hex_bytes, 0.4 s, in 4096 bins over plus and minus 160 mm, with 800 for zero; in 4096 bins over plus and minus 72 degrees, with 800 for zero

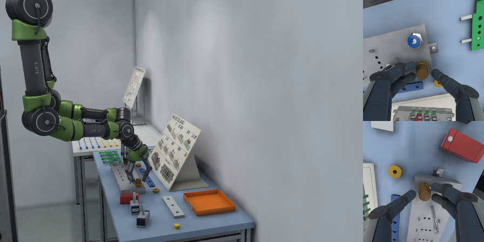R -183 591 1587, 0 100 0, -85 0 -53, 27, tips 0 -23 145, 12 22 146, -12 22 147. L -278 592 1891, 0 100 0, 1 0 100, 28, tips 0 23 145, 12 -22 147, -12 -22 146. Base. Camera 1453, 0 21 98, 100 0 0

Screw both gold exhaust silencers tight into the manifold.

7F47FD809800800800D6C80083A7FF8007CB8018007BC7FF800800800800800800E3C8007857FC80088B7FE8008927FF800800800
